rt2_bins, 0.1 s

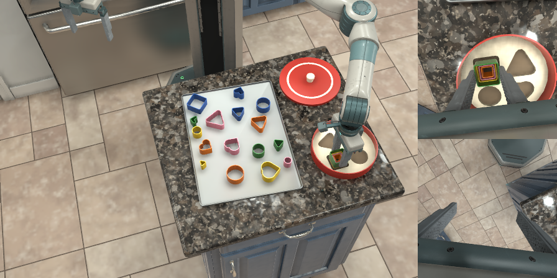R 469 -229 235, 0 0 -100, 0 100 0, 128. L 587 686 44, 0 0 -100, -82 -58 0, 48. Base. Camera 1483 633 1481, -49 -22 -84, -33 94 -6

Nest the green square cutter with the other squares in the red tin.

0 128 128 128 128 128 128 0 128 129 125 128 128 128 170 128 128 128
